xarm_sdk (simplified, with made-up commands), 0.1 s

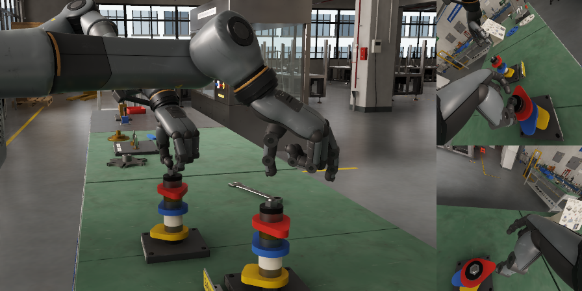R 600 -452 239, 13 22 -97, 77 -64 -5, 48, tips 17 2 123, 27 90 125, 6 43 75, -13 40 67. L 479 -133 174, 0 -1 -100, -34 94 -1, 12, tips 17 -27 108, 26 -66 109, 6 -44 75, -13 -40 66. Base. Camera 274 -1059 415, 30 93 -20, 95 -31 0
right.set_servo_cartesian([600.0, -451.7, 239.0, -177.3, -14.8, 49.7])
right.set_gripper_position(422)
right.move_thumb(16.8, 2.5, 123.2)
right.move_index(27.5, 89.9, 125.1)
right.move_middle(5.6, 43.2, 74.7)
right.move_ring(-13.1, 40.2, 66.6)
left.set_servo_cartesian([478.7, -133.3, 174.4, -179.3, -0.3, -159.8])
left.set_gripper_position(102)
left.move_thumb(16.9, -26.8, 107.9)
left.move_index(25.7, -66.2, 108.9)
left.move_middle(5.6, -43.6, 74.7)
left.move_ring(-13.1, -40.1, 66.3)
base.move(0.0, 0.0, 0.0)

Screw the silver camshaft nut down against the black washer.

right.set_servo_cartesian([599.7, -452.6, 239.0, -177.3, -14.8, 49.7])
right.set_gripper_position(421)
right.move_thumb(16.9, 2.5, 123.3)
right.move_index(28.0, 90.0, 125.1)
right.move_middle(5.6, 43.3, 74.8)
right.move_ring(-13.1, 40.1, 67.1)
left.set_servo_cartesian([477.9, -132.6, 174.5, -179.3, -0.3, -145.3])
left.set_gripper_position(106)
left.move_thumb(16.9, -26.1, 108.0)
left.move_index(25.3, -66.2, 108.9)
left.move_middle(5.6, -43.4, 75.1)
left.move_ring(-13.2, -40.2, 66.1)
